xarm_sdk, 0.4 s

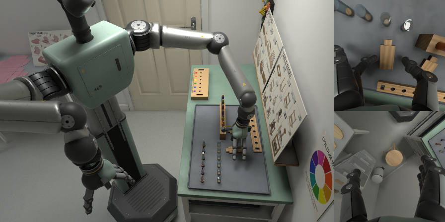R 488 -274 424, 0 0 -100, 0 100 0, 126, tips 0 -75 145, 23 74 147, 0 74 147, -23 74 147. L 525 369 57, -10 -14 -99, -74 67 -2, 52, tips 0 36 145, 23 -98 133, 0 -33 147, -23 -102 129. Base. Camera 932 -333 1114, -57 43 -70, 69 71 -12
right.set_servo_cartesian([488.1, -273.8, 423.7, -180.0, -0.1, -180.0])
right.set_gripper_position(850)
right.move_thumb(0.0, -75.3, 145.1)
right.move_index(23.0, 73.6, 146.7)
right.move_middle(0.0, 73.6, 146.7)
right.move_ring(-23.0, 73.6, 146.7)
left.set_servo_cartesian([525.2, 368.5, 56.5, -178.7, -9.8, -132.7])
left.set_gripper_position(351)
left.move_thumb(0.0, 36.3, 144.7)
left.move_index(23.0, -97.8, 133.3)
left.move_middle(0.0, -33.5, 146.9)
left.move_ring(-23.0, -102.4, 129.2)
base.move(0.0, 0.0, 0.0)

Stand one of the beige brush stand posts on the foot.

right.set_servo_cartesian([488.4, -274.0, 423.6, -180.1, -0.2, -180.0])
left.set_servo_cartesian([519.9, 354.3, 27.8, -178.7, -9.8, -132.7])
left.set_gripper_position(317)
left.move_thumb(0.0, 34.4, 144.8)
left.move_index(23.0, -102.8, 129.3)
left.move_middle(0.0, -31.4, 146.7)
left.move_ring(-23.0, -103.4, 129.2)
base.move(0.1, -0.1, 0.0)
